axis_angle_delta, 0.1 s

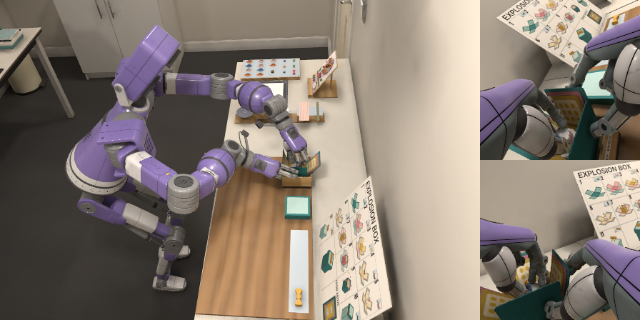R 620 -126 101, 54 45 -71, 71 -69 11, 57, tips 19 33 124, 23 104 125, 6 106 125, -10 40 66. L 663 -95 98, 5 -6 -100, -62 78 -8, 15, tips 15 -38 125, 21 -68 126, 1 -68 124, -10 -40 66. Base. Camera 597 -1232 1269, -8 70 -71, 100 2 -10

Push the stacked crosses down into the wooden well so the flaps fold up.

right position: 0.1 0.0 -0.1; gripper: 4.4; thumb: 0.2 1.5 -0.3; index: 0.1 0.4 -0.2; middle: 0.0 0.0 0.0; ring: 0.0 0.0 0.0
left position: 0.1 0.1 -0.6; rotation: 0.50 0.83 0.24 0.5; gripper: 1.4; thumb: 0.1 -0.1 0.0; index: -0.1 0.6 -0.1; middle: 0.4 -0.3 0.4; ring: 0.0 0.0 0.0
base: 0.0 0.0 0.0
